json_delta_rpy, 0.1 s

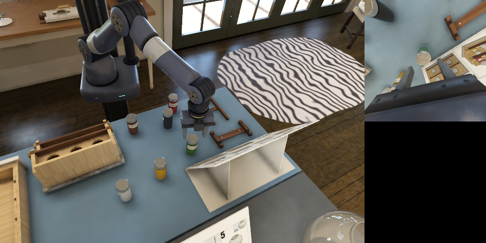R 551 357 136, 0 0 -100, 6 100 0, 64. Base. Camera 1051 166 820, -63 18 -75, 21 98 5

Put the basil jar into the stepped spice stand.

{"arm": {"position": {"x": -2.5, "y": -0.7, "z": -5.6}, "rotation": {"roll": 0.5, "pitch": 0.1, "yaw": -5.2}}}
